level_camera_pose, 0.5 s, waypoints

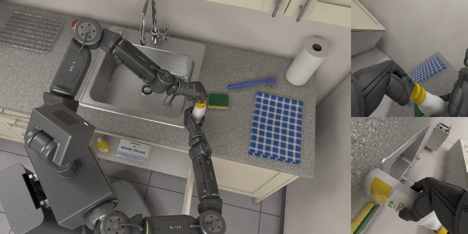R 129 1149 567, 49 26 83, -86 1 51, 40, tips 13 13 105, 18 65 105, 3 66 105, -11 66 102, -23 65 92. L 131 1021 562, 38 93 1, -93 38 -2, 0, tips 18 -38 68, 14 -40 104, 5 -37 62, -9 -34 55, -19 -33 50. Camera 2165, 3 90 43, 100 -3 0
R532787392549526583414501551040t500500500i500500500m500500500r500500500l500500500 L533755391538593501407538498000t500500500i500500500m500500500r500500500l500500500

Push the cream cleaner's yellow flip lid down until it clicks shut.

R532787392549526583414500551025t501524495i500487498m500493499r500497499l500499500 L533759391i500499500m500500501
